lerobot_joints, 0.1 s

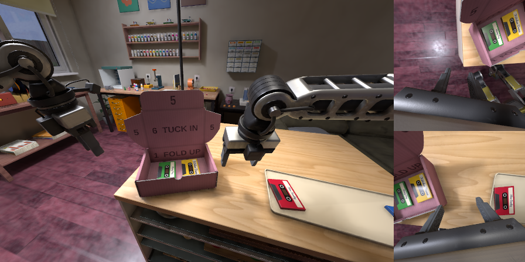R joints 119 50 -103 125 -87 84 81, 399 -174 912, 31 -3 -95, -12 -99 -1, 76. L joints 105 52 -83 100 -79 97 11, 457 222 959, 13 -11 -99, -63 -77 0, 40. Torso joints 267. Base. Camera 130 -13 1168, 87 -13 -48, -15 -99 0
{"right_j1.pos": 119.3, "right_j2.pos": 49.9, "right_j3.pos": -103.3, "right_j4.pos": 125.4, "right_j5.pos": -87.2, "right_j6.pos": 83.7, "right_j7.pos": 80.9, "right_grip.pos": 69, "left_j1.pos": 105.3, "left_j2.pos": 51.9, "left_j3.pos": -82.7, "left_j4.pos": 100.0, "left_j5.pos": -78.6, "left_j6.pos": 97.5, "left_j7.pos": 11.0, "left_grip.pos": 36, "t1.pos": 266.8, "forward.pos": 0.0, "left.pos": 0.0, "turn_left.pos": 0.0}

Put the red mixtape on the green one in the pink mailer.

{"right_j1.pos": 120.3, "right_j2.pos": 61.3, "right_j3.pos": -104.0, "right_j4.pos": 130.7, "right_j5.pos": -85.6, "right_j6.pos": 86.9, "right_j7.pos": 77.2, "right_grip.pos": 69, "left_j1.pos": 105.3, "left_j2.pos": 51.9, "left_j3.pos": -82.7, "left_j4.pos": 100.0, "left_j5.pos": -78.6, "left_j6.pos": 97.5, "left_j7.pos": 11.0, "left_grip.pos": 36, "t1.pos": 267.5, "forward.pos": 0.0, "left.pos": 0.0, "turn_left.pos": 0.0}
